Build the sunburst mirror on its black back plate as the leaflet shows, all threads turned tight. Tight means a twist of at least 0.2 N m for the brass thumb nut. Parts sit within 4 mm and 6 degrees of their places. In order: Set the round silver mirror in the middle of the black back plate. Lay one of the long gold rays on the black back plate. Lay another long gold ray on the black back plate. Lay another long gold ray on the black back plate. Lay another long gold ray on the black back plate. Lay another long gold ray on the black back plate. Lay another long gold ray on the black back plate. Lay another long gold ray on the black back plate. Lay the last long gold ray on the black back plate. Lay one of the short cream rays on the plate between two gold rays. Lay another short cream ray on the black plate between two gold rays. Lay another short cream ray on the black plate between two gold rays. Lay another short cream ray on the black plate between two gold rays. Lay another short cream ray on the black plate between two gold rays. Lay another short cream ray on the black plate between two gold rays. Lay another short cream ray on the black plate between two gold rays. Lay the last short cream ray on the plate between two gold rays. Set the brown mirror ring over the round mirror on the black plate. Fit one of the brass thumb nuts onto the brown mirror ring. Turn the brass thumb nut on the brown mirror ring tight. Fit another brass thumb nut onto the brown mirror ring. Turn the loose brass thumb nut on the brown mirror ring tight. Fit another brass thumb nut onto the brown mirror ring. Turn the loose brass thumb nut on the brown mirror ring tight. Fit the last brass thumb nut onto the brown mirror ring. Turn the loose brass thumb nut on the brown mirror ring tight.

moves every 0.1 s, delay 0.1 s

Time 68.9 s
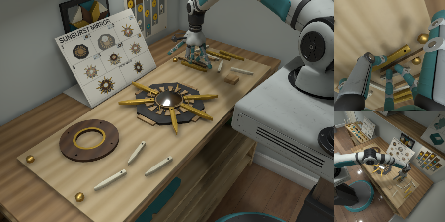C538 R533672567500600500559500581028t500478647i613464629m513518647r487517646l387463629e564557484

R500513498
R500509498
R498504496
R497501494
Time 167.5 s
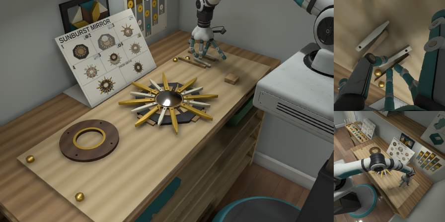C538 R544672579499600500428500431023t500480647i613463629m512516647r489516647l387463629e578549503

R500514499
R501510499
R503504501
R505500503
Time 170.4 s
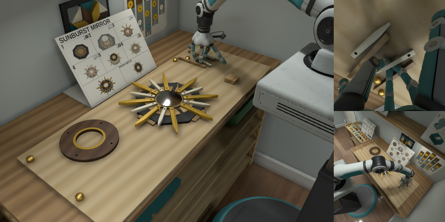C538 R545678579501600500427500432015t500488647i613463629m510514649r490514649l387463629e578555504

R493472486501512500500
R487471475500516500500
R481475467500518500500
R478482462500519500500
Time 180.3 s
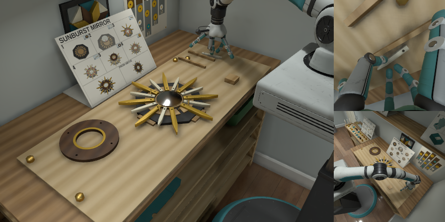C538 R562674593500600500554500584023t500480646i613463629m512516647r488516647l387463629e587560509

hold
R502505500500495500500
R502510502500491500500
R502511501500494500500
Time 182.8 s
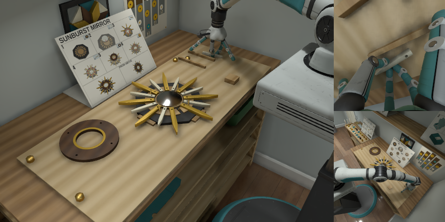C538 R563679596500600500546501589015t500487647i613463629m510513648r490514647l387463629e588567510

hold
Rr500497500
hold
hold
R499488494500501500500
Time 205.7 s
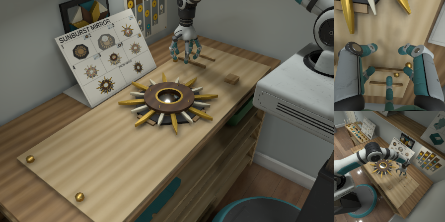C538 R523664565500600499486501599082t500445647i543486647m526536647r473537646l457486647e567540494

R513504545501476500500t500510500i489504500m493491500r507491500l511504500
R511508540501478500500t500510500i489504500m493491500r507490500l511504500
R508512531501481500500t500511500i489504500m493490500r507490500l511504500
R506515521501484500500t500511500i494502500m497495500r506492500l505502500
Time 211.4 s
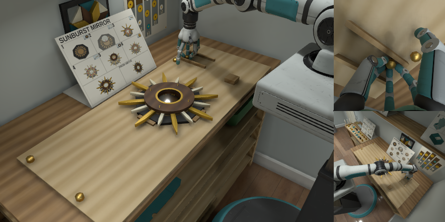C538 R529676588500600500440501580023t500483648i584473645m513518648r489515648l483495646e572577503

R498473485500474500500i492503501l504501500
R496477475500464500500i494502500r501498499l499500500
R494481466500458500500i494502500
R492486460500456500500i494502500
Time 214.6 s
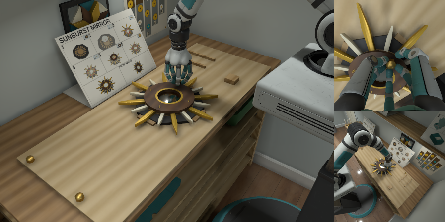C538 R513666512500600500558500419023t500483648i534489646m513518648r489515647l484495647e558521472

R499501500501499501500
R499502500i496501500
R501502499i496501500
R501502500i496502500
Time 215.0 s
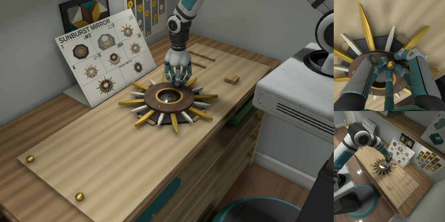C538 R512667512500600501559501419023t500483648i530490646m513518648r489515647l484495647e558522472

R501502500i496502500
R501503500i496502500
R502502500i496501500
R502501499i496501500
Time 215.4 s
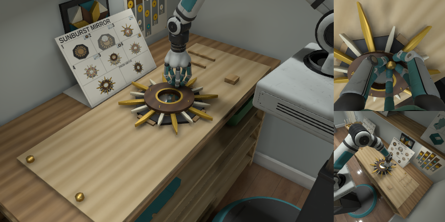C538 R512669512499600501559501419022t500483648i525492646m513518648r489515647l484495647e557523473

Ri496501500
Ri496501500m498497499
Ri496501500
Rt500505498i498501499m497495498r503497498l503501499
R502501499500506500500t500509495i493502496m493490494r506492495l508502496
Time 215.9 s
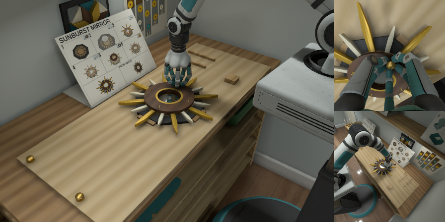C538 R512669512499600501559501419022t500483648i521493647m513518648r489515647l484495647e557523473

R502501499500514500500t500513493i488504493m490486491r509487492l513504493
R502500500499524500500t500514493i487505493m488485490r510487491l513504492
R503500500499534500500
R503500500500543500500t500513493
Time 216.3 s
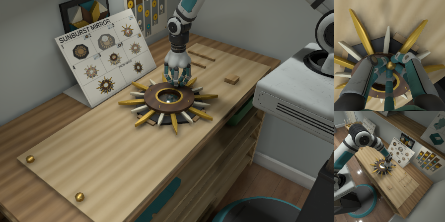C538 R512669512499600501541501409020t500484647i519493646m513517647r490513646l486496646e557523473

R504500499500548500500l512503493
R504500499499551500500
R504500499499551500500
R504500499499551500500
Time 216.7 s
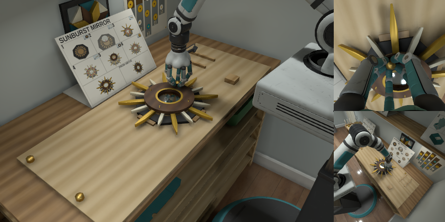C538 R513669513499600501473501404019t500484647i519493646m512517647r490513646l486496646e557523473

R504500498499551500500i489506494
R503500498499552500500
R502500498500552500500
R502499498500551500500
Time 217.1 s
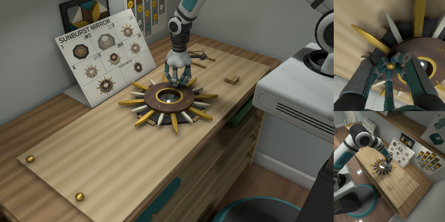C538 R513669513500600501414500450019t500484647i519493645m511517647r489513646l486496646e558523474

R501499498499551501500
R501500498499551501500
R500499498500551500500
R499499498500551500500
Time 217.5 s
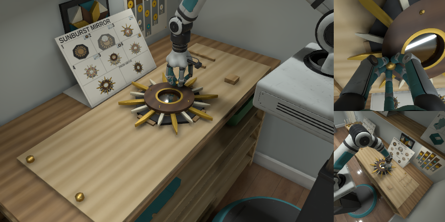C538 R514669513500600500401500515019t500484647i519493645m511517647r489513646l486496646e558523474

R499500499500551501500
R499499500500551501500i490506494m490485490r512489491l513503492
R499499500500551501500
R499500500500551501500
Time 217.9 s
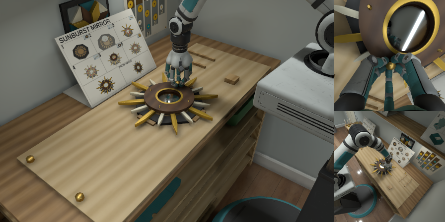C538 R514669512500600500447500585019t500484647i519493645m511517647r489513646l486496646e558523473

R499499501500552501500
R499499502500552501500
R499499502501551500500
R499499502501551500500
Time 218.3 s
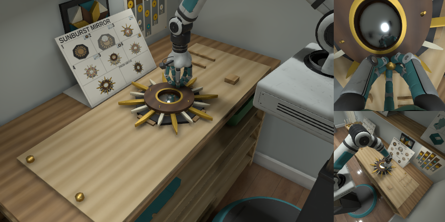C538 R514669512500600500522500598019t500484647i519493645m512517647r490513646l486496645e558523473

R500499503501551501500
R500499503501551501500
R501499503500551501500
R501499503500551501500
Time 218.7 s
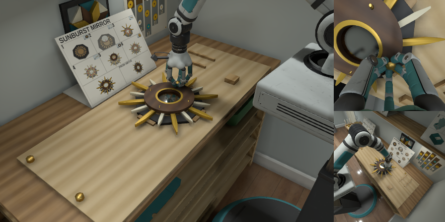C538 R513669512500600500583500555019t500484647i519493645m512516647r490513646l486495645e557523473

R502499503500552500500
R502499502500552500500
R503499502500550500500
R503499502500536500500
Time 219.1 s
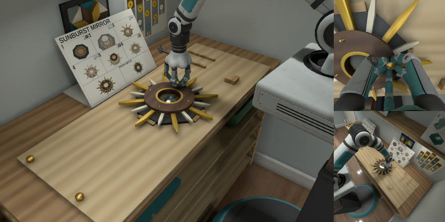C538 R513669512499600500598501481019t500484647i519493645m511516647r489513646l486495645e557523473

hold
hold
R504499501500501499500
Rt499514493m491486492l513504493
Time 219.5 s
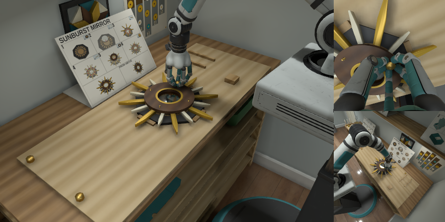C538 R513669512499600500587501451019t500484647i519493645m511517647r489513646l486495645e558523473

hold
Rt499512493i491506495m491487492r511490492l512503493
Rt500506497i496503498m496494497r505496497l506501497
R504499501500499500500t500499500i501500500m500500499r501500500l500500499
R504499501500498500500m500501500r500501500l499500500
R504500501500496500500i501500500m501501500r500501500
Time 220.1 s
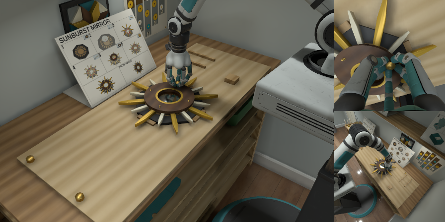C538 R513669512499600500587501451021t500483648i519493646m511517647r488513647l484495646e558523473

R503500501500490500500t500500499i501500500l500500499
R502500501500482500500t500499499i502500500m502502500r500501499l500500499
R502499500500471499500t500494499i506498500m503504500r498505499l496499499
R502499500501461499500t500489499i510497501m505506500r496509499l491498500
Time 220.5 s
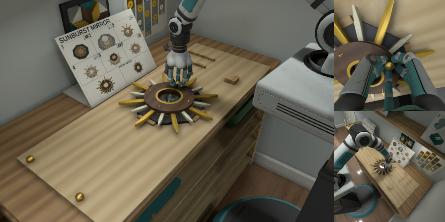C538 R513669513499600500594501465025t500481647i521493646m512518647r487514647l482493646e558523474

R501499500501454500500t500490499i508498501l491498500
R501498500500451500500t500496500i504499501m502502500r498504501l495499501
R501498500500450500500t500501500m500499500
R501499501500449500500i499501500
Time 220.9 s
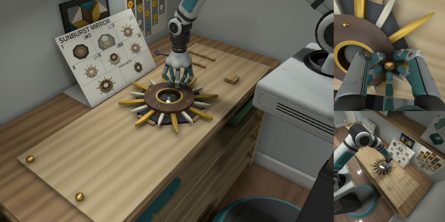C538 R513669512500600501595500531042t500470647i529490646m517523647r483522646l474492646e557523473

R502499500500449500500i498501500
R502499500500450500500i497501500
R501499500500450500500
R501499500500449500500
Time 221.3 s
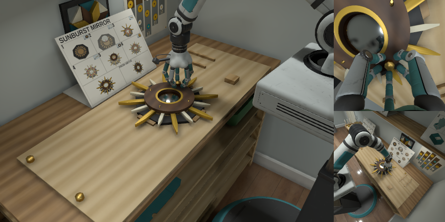C538 R513669513500600501546499589040t500472647i528491647m516522647r483522647l474492647e558523473

R501499500500449500500
R501499500500449500500
R501499500500449500500
R502499500500450500500
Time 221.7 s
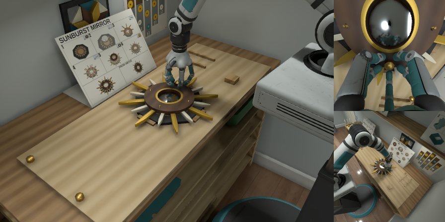C538 R513669513499600500471499596040t500472647i526491647m516522647r483522647l474492647e558523473

R502499500500450499500
R501499500501449500500
R500499500500449500500
R501499500500450500500
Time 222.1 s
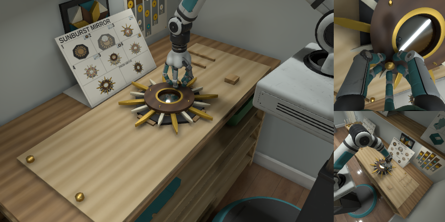C538 R513669513499600501412499548040t500472647i526491647m516522647r483522647l474492647e558523473

R502499500500450500500
R502499500501449500500
R501499500501449500500
R501499499500449500500
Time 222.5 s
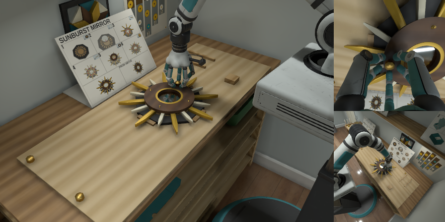C538 R514669513500600501404500473040t500472647i526491647m516522647r483522647l474492647e558523473

R501499499500449500500
R501499500500450500500
R501499500500450500500
R501499500501449500500
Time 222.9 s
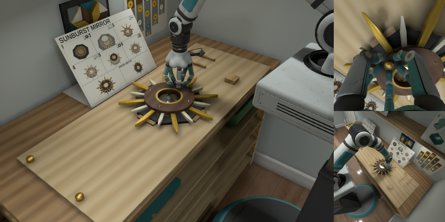C538 R513669512499600500450500413040t500472647i526491647m516522647r483522647l474492647e558523473

R501499500501449500500
R502499500500450500500
R502499500500450500500
R501499500500459500500
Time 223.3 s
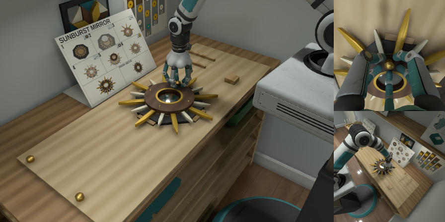C538 R513669512500600500525500403040t500472647i526491647m516522647r483522647l474492647e558523473

R501499500500479500500
hold
hold
Rt500501500i499501500m499499500r502498500l501500500
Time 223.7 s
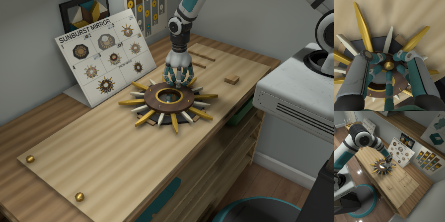C538 R513669513500600500559500419040t500472647i526491647m516522647r483522647l474492647e558523473

Rt500505500i495502500m497496500r504495500l505501500
R501499500500501500500m497496500
Rt500505500i495501500m497495500r504495499l505501500
R501499500500502500500t500505500i495501500m496495500r504495499l505502500
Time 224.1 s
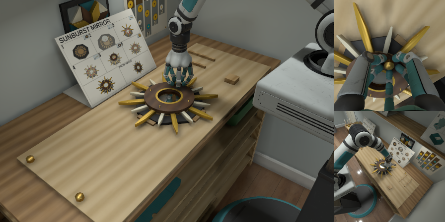C538 R513669513500600500558500419030t500477647i522493647m514519647r487518647l478493647e558523473

R501499500500503500500t500505500i495502500m496495500r503495500l505502500
R501499500500509500500t500505500i495502500m496495500r503496500l505502500
R501499500500517500500t500500499i494502500m499499500r500500499l501500500
R501500500500529501500t500504498i494502497m495494496r504494496l506502497
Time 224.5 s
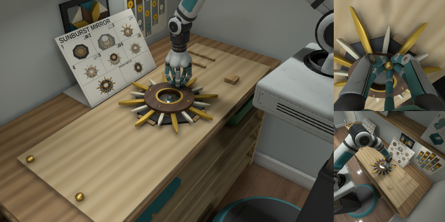C538 R513669513500600500549500413022t500480647i518494648m511515648r489516648l481494648e558523473

R501500500500541501500t500508495i489504493m492490492r507489493l512503493
R501499500500547500500t500511495i487505491m490487491r508486492l514504492
R501499500500550500500t500511495i486506491m490487491r509485491l515504491
R501499500500551500500r508485491
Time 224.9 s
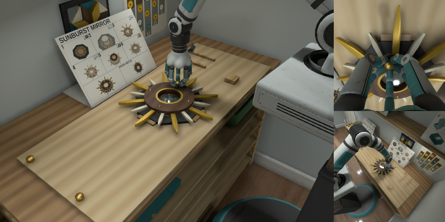C538 R513669512500600500489500401020t500482646i516494646m510514647r490515646l482495646e558523473

R501499500500551500500
R501499500500552500500
R501499500500552501500
R501499500500551501500
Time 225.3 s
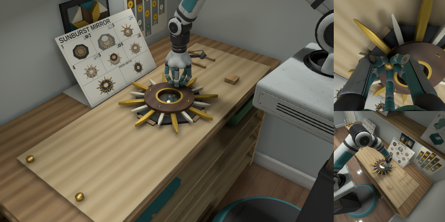C538 R513669512500600501422500438020t500482646i516494646m510513647r491515646l483495646e557523473

R502499500500551500500
R502499500499551500500r506485491l514504492
R502499500499551500500
R502499500500552500500
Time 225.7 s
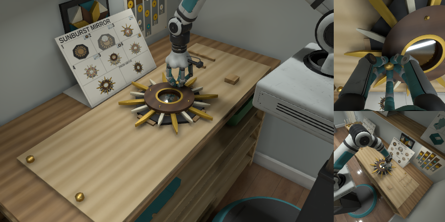C538 R513669512500600500401500511020t500482646i516494646m510514647r490515646l483495646e557523473

R502499500500552500500
R502499500500551501500
R502499500500551501500
R502499500500551500500i487507492
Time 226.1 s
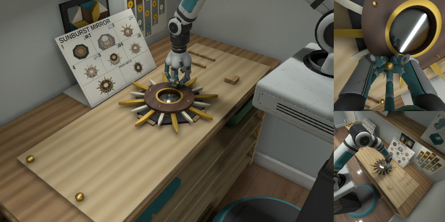C538 R513669513499600501437499578020t500482646i516494646m510514647r490515646l483495646e557523473

R502499500499551500500
R502499500499551501500
R502499500500551500500m490488492r505484492
R502499499500552500500
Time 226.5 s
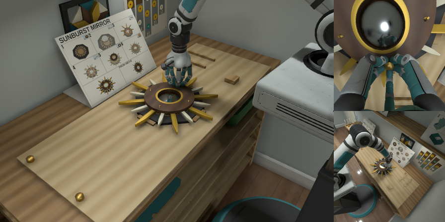C538 R513669513499600500510500599020t500482646i516494646m510514647r490515646l483495646e558523474

R502499499500552500500
R502499499500551500500
R502499499500551501500
R502499499500551501500
